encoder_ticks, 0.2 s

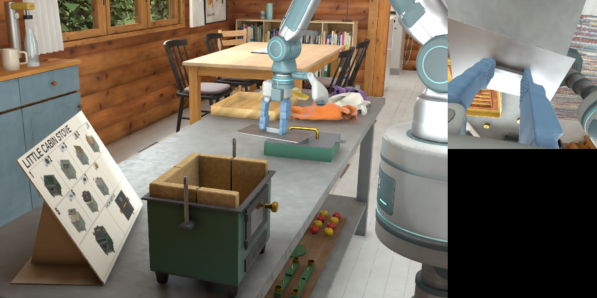R joints 45 39 111 -1 29 -105, 396 -367 152, 1 -2 -100, -87 49 -2, 49. Torso joints 241. Base. Camera 480 1291 590, 5 -96 -29, -100 -5 0
2558,2488,3307,2036,2383,859,49,241,0,0,2048

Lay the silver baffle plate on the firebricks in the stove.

2477,2375,3350,2048,2459,1027,40,241,0,0,2048
